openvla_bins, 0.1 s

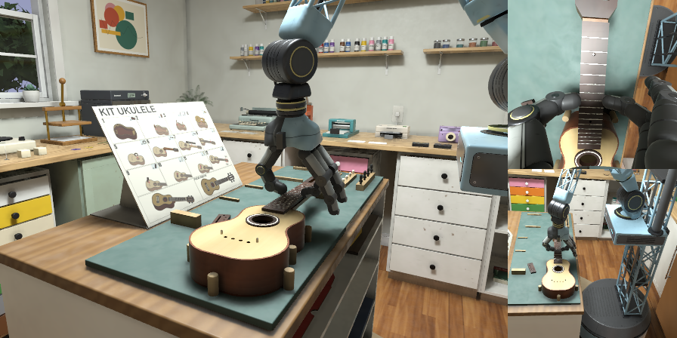R 88 54 775, 7 94 34, 88 9 -46, 33, tips 0 -30 158, 30 95 176, 0 26 160, -30 95 176. Base. Camera 307, 1 -98 -22

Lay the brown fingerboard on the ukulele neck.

128 129 128 128 128 128 30 128 128 128 128 128 128 128 128 128 128 128 128 128 128 128
